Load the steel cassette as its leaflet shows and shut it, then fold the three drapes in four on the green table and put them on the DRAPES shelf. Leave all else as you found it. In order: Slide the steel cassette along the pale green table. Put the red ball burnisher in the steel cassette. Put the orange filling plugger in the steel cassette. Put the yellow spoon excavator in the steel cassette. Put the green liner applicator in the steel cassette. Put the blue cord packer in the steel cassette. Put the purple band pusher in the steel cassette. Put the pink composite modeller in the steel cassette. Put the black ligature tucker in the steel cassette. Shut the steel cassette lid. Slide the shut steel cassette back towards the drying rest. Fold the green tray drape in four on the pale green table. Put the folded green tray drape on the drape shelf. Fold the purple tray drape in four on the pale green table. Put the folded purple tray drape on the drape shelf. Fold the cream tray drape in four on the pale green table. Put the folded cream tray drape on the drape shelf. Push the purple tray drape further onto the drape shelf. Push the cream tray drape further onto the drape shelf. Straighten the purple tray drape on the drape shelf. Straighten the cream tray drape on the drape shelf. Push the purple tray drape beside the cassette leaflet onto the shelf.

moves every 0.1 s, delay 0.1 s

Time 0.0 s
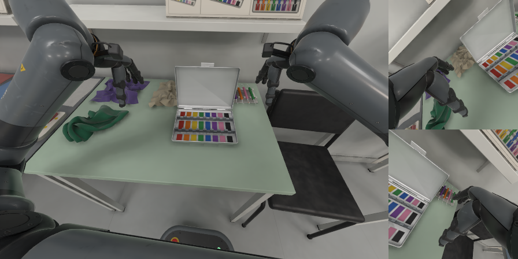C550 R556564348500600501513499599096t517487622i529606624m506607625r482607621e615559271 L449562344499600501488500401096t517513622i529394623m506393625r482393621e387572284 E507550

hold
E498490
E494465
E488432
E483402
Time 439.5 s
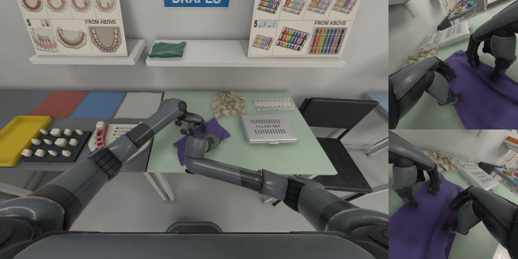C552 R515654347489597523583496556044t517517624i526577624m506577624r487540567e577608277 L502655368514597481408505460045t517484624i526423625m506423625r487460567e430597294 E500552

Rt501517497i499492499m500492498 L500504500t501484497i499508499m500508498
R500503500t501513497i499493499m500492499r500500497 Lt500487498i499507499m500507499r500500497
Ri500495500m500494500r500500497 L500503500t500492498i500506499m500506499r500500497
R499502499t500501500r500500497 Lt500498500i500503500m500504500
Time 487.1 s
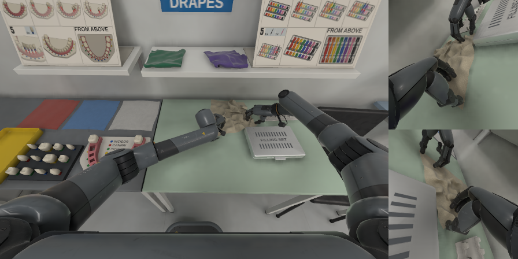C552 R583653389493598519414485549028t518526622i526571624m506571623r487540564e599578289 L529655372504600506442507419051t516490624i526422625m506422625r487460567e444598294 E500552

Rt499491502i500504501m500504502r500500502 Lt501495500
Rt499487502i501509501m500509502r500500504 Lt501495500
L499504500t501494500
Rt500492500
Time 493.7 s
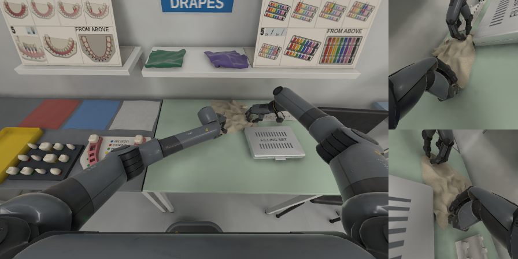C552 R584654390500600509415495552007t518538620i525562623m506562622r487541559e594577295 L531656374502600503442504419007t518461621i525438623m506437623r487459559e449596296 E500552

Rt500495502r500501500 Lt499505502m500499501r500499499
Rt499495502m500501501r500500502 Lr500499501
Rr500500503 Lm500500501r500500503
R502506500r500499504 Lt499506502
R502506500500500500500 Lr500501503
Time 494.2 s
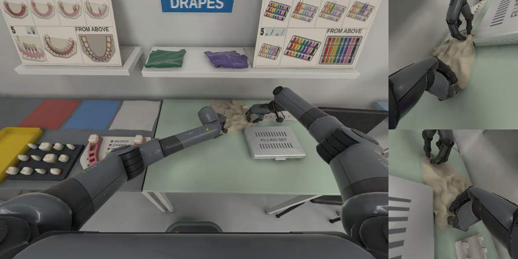C552 R584654390500600509415495552011t517535622i525562624m506563624r487542559e594576295 L531656374502600503442503418008t518462621i525438624m506438624r487458558e449596296 E500552

R502506500501500501500t500495501i500502500m500501500r500499503 Lt499507502i500497501m500498501r500501503
R503506499501500502500t499493502i500504501m500503501r500499504 L499507500500500500500t499510502i500496501m500496501r500501505
R502506500501500502500t499492502i500505501m500504501r500499505 Lt499511502i500495501m500495501r500501505
Rt499494502i500501500m500500501r500500504 Lt499508502i500498501m500498501r500500504
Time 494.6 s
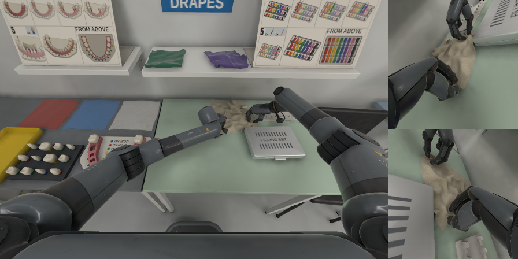C552 R584654390498599510415493552012t518535622i525563624m506564624r487540563e594577295 L531656375502600503442504418009t518463622i525437624m506437624r487459563e449596296 E500552

R501507500500500501500t499494502i500499500m500498500 L499507501500500500500t499509502
R500507501t499497502i500496500m500495500 Lt499506502i500501500
R499507501501499501500t500501500i500497499m500497498r500500499 L500507502500500500500t500498500i500503499m500503499
R499506501501499502500t500509498i499493498m500494497r500500497 L500507503501500500500t501491498i499507498m500506498r500500497
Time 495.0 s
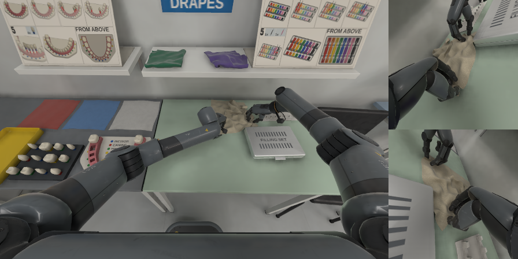C552 R584654391497599511415492552013t517534622i525564625m506564625r487540567e594577295 L531655375503600504442505419013t517466622i525436625m506436625r487459566e449597296 E500552

Rt501516495i499491497m500492496 Lt501485495i499509497m500509496
R498506503r500500497 L500507503r500500497
R501502502500500500500m500496499r500500497 L500501502t501490497i500504499r500500497
R501501500i500496499m500497499r500500497 Lr500500497
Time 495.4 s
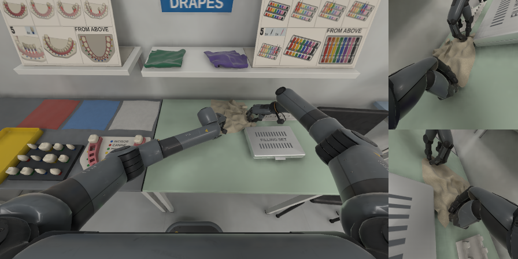C552 R583654390495599512415490551000t517543620i524557623m506557622r487540564e593577295 L531656375503600505442506419000t518457620i524443622m506442622r487459564e448597295 E500552

Ri500495499r500500497 Li500503499m500504499
Rt501508497i500494499m500496499r500500497 Lt501493497i500504499r500500497
Li500505499m500505499
Rm500496499r500501497 Lr500499497
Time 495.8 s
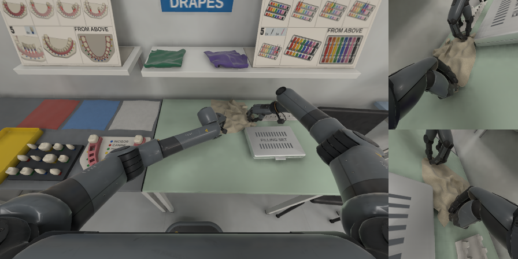C552 R584654390495599512415490551000t517543621i524557623m506556622r487540560e594577294 L531656375503600505442506419000t518455620i524443623m506443622r487459560e448597295 E500552

Rt502509497i499494498m500496499 Lt500493498
Li500504499m500504499
R500500500r500501499 L501500500r500499499
R499499499501500500500t501510496i499493498m500495498 L500498500t501493497i500505498m500506498
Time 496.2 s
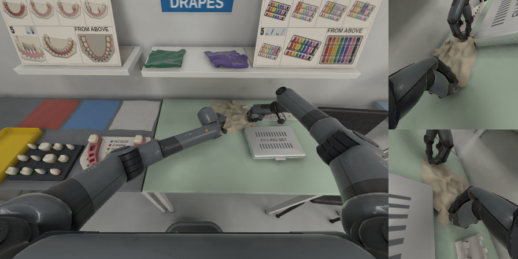C552 R584654390495599512415490551000t517543621i524557624m506555623r487541557e594577294 L531656375503600505442506419000t518454620i524445623m506444623r487458557e448597295 E500552

R499497499502500500500r500501499 L500496500t501492497r500499499
R500495499502500500500 L500495500
R500493499502500500500r500501500 L500494500i500506498
R500493499503500500500 L499493500
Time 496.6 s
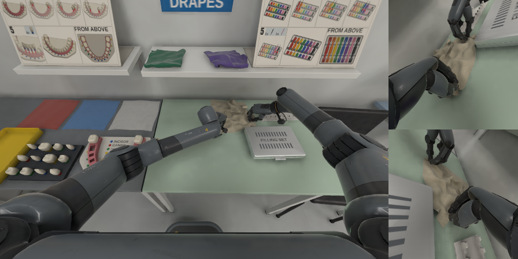C552 R584653390496599514415489551000t517543621i524557624m506555623r486542556e596577291 L531654375503600505442506419000t518454620i524444623m506445623r486457556e448596295 E500552

R500494498503500500500i499493497 L500493500
R500494498503500500500 L500493500
R499494499 L500494500
R500495498502500501500 L500495500
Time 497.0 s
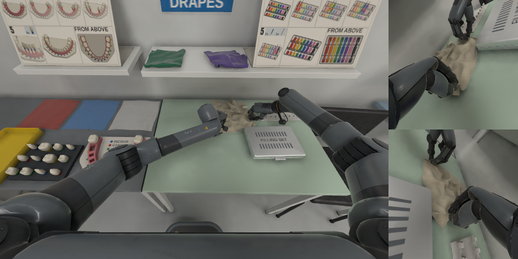C552 R584650389496598519415487551000t517543621i524557624m506555623r486543557e601577288 L531651375503600505442506419000t518454620i524444623m506445623r486457556e447596296 E500552

Rt502510496
R500499500
hold
hold
R497499499500500499500 L497499499
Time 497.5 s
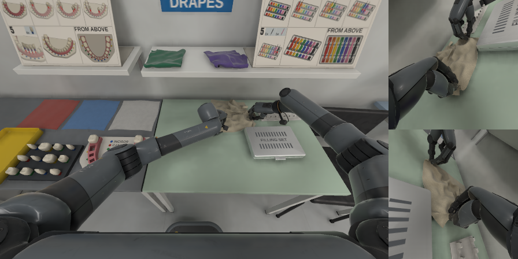C552 R584649389495598520415485550000t517543621i524557624m506555623r486543557e602577286 L531650375503600505442506419000t518454620i524444623m506445623r486457556e446596296 E500552

R494497498 L493497498
R491496498501501499500 L489495497499500501500
R488495497501501499500 L486493497
R485494496501501498500 L483491496499499501500
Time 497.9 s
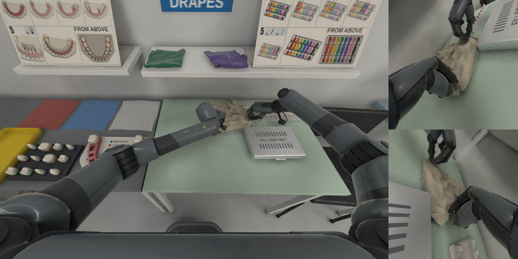C552 R581648389496598521415486551000t517543621i524557624m506555623r486543557e604576285 L529649374502600504442505419000t518454620i524444623m506445623r486457556e444596296 E500552

R482492495502501498500 L480490495
R480492495 L479490493500499501500
R480493494501500499500e507491495 L479491492
R480493494501500499500 L479493491499499501500
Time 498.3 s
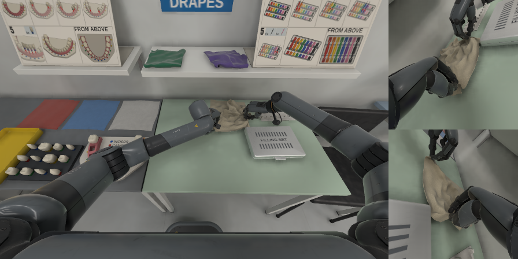C552 R574645387499597522415487552000t517543621i524557624m506555623r486543557e607574282 L521645372501600504443504418000t518454620i524445623m506445623r486457556e435597294 E500552

R480494494 L480494490
R481495493 L480495487500499500500
R481496492500499500500 L481495486e478501491
R481495492499499499500 L481496486500499500500
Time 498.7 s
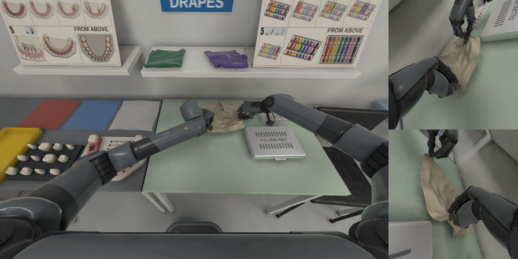C552 R566642384500597523415488552000t517543621i524557624m506555623r486543557e610571281 L512642367501600504444504417000t518454620i524445623m506445623r486457556e426598291 E500552

R481496492 L481496486500498500500
R481496492499499500500 L481497486
R481497492 L481497485500499501500
R481496492499499500500 L482496485500498501500
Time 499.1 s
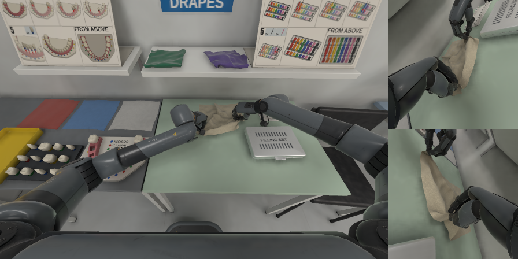C552 R557640381501598522415489551000t517543621i524557624m506555623r486543557e610570280 L503640361501600505446504416000t518454620i524445623m506445623r486457556e417599286 E500552

R481496491499498500500 L483496483500498500500
R482496490499498500500 L485497481500498500500
R482497489499498500500 L487497480500498500500
R483497487498497500500 L490498479501497500500
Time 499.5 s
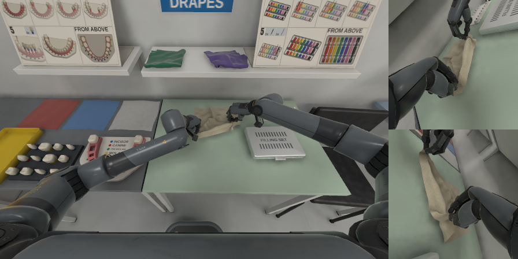C552 R549639377501598521413490549000t517543621i524557624m506555623r486543557e610570280 L496638353500600505448505415000t518454620i524445623m506445623r486457556e409600279 E500552

R484498487498497500500 L492498478501497500500
R487498489499497499500 L493498480500497500500m500505498
R490498490499498499500e501496501 L494499484
R492498492499498500500 L496499488500499500500
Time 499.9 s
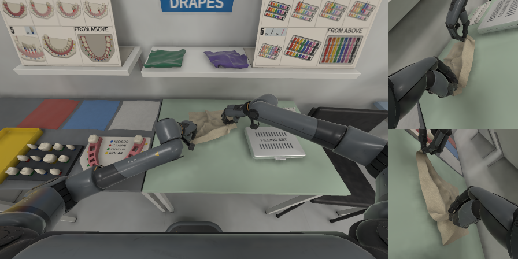C552 R543638372501598519411492546000t517543621i524557624m506555623r486543557e610570280 L492637344500600507452506412000t518454620i524445623m506445623r486457556e405602272 E500552

R495499495 L497499492500499500500
R497500497499499500500 L498500496
hold
hold
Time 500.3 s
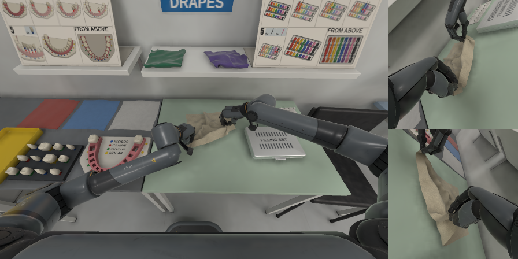C552 R540637369501598517410493544000t517543621i524557624m506555623r486543557e611569281 L491637341500600507453506412000t518454621i524445623m506445623r486457556e403602269 E500552

hold
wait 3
R501501499
hold
hold
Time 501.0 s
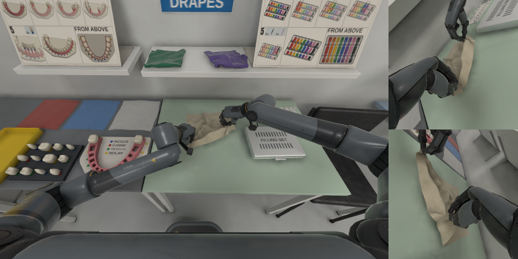C552 R540637369501599517410493544000t517543621i524557624m506555623r486543557e611569280 L491637341500600506453506412000t518454621i524445623m506445623r486457556e403602269 E500552

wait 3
B499500500
B491500500
B477500500
B463500500
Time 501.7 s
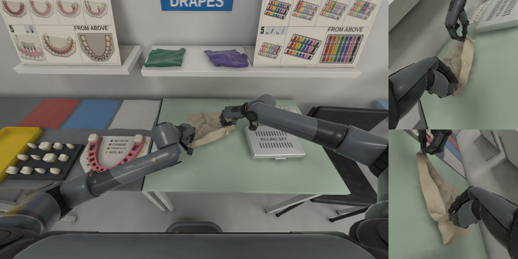C552 R540638368501599517410493544000t517543621i524557624m506555623r486543557e611568280 L491638340500600506453505412000t518454621i524445623m506445623r486457556e403602269 E500552

B456500500
L500497495 B457500499
B467500500
B483500500
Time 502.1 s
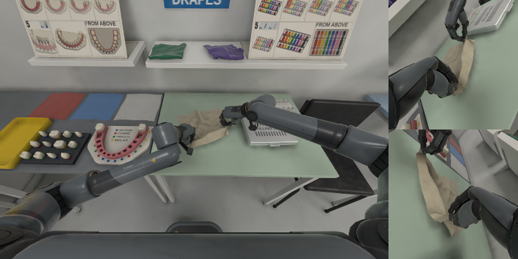C552 R540637370501598518410493544000t517543621i524557624m506555623r486543557e611569284 L491637341500600507453506412000t518454620i524445623m506446623r486457556e403603273 E500552

R500503505
Lt501492497i499507498
Lt499509503i500498501m500497502r500502505
Lt500505503i500502501m500501502r500503510 B499500500
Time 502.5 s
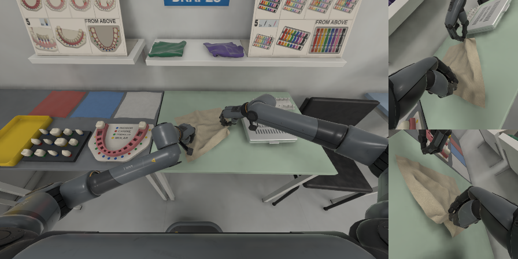C552 R540638368501599517410493544000t517543621i524557624m506555623r486543557e611568279 L491637340500600506453506412000t517454620i524444624m506448622r486457556e403602268 E500552

Lt500503503i500503501
Li500504500
Lt500497499i500503499m500502499
Lt501489496i499507498m500506498r500499498
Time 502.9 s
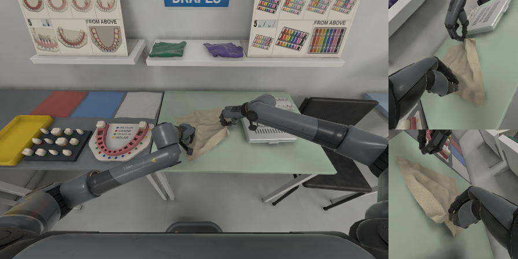C552 R540637369501598517410493544000t517543621i524557624m506555623r486543557e611569281 L491637341500600507453506412000t517459624i524446625m506448624r487460566e403602270 E500552

Lt502482493i499510496m500509496r500500497
Lt502482493i499510496r500500497
Lt502484493r500500497
Lt502486494i499508497m500506497r500500497
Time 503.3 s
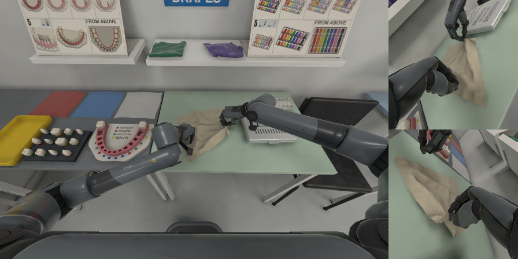C552 R540637369501599517410493544000t517543621i524557624m506555623r486543557e611569281 L491637341500600507453506412000t516456623i524447625m506450624r487460563e403602269 E500552

Lr500500497
Lt502485493m500506496r500500497
Lt502486493
Lr500499498
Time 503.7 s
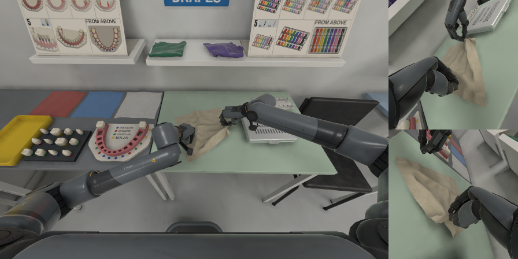C552 R540637369501599517410493544000t517543621i524557624m506555623r486543557e611569280 L491637340500600506453506412000t516456622i524447625m506451624r487460559e403602269 E500552

Li499508496m500506497r500499498
Li499507497
L500501500t501488494i500505497m500503498r500499500
L501502499499499500500t500498498i500499500m500497500r500501504
L503504498499498500500t499509500i501493501m500491502r500500507
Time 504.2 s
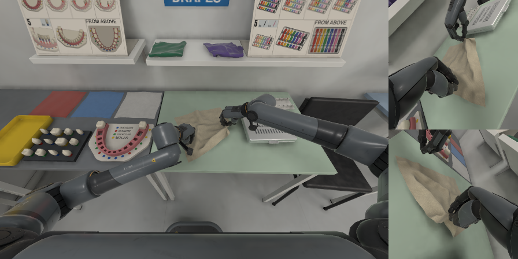C552 R540637369501599517410493544000t517543621i524557624m506555623r486543557e611569280 L491637340500600506453506412000t516456622i524447624m506450623r487459558e403602269 E500552

L504506498499497500500t499516501i501487501m500485502r500500507
L505508497498496500500t499512502i501491501m500490502r500500506
L506509497498495500500t500512501i501490500m500490500
L506511497498495500500t501505501i500496500m500496500
